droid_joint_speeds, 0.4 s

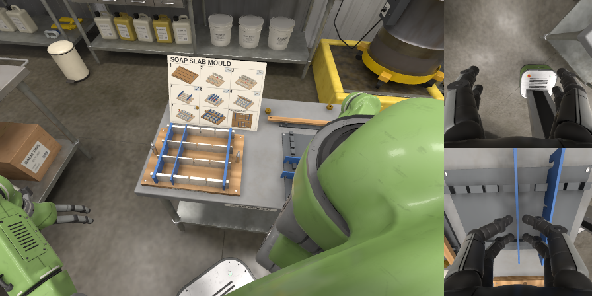R joints 69 -7 65 47 131 133 -78, 244 -612 86, 0 1 -100, -77 64 0, 15, tips 18 -16 146, 18 15 147, -18 15 146, -18 -15 147. L joints 10 -18 74 57 119 149 -161, 477 267 128, 0 0 -100, 0 -100 0, 126, tips 18 74 147, 18 -74 147, -18 -74 147, -18 74 147. Torso joints 741. Base. Head -33 55. Camera 92 -41 768, 48 -31 -82, -55 -84 0

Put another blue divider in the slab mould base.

[0.00, 0.01, -0.03, 0.01, 0.02, -0.03, 0.02, 0.89, 0.000, 0.000, 0.000, 0.000, 0.000, 0.000, 0.000, 0.000, 0.000, 0.000, 0.000, 0.000, 0.00, 0.00, 0.00, 0.00, 0.00, 0.00, 0.00, 0.00, 0.000, 0.000, 0.000, 0.000, 0.000, 0.000, 0.000, 0.000, 0.000, 0.000, 0.000, 0.000, 0.000, 0.000, 0.000, 0.000, 0.00, 0.00]
